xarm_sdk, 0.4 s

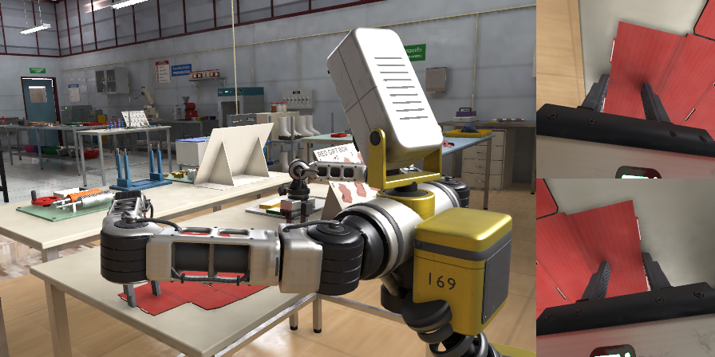R 506 -246 14, 1 7 -100, -1 -100 -7, 50. L 511 279 15, 0 -7 -100, -1 -100 7, 50. Base. Camera -320 743 432, 68 -71 -18, -73 -68 -3
right.set_servo_cartesian([505.7, -245.8, 14.5, -176.0, -0.3, -0.7])
right.set_gripper_position(390)
left.set_servo_cartesian([510.7, 278.6, 14.5, 176.0, 0.0, -0.3])
left.set_gripper_position(390)
base.move(0.0, 0.0, 0.0)

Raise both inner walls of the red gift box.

right.set_servo_cartesian([486.3, -235.5, 13.2, -175.8, -0.3, -0.7])
right.set_gripper_position(387)
left.set_servo_cartesian([491.1, 279.2, 14.2, 175.8, -0.1, -0.4])
left.set_gripper_position(387)
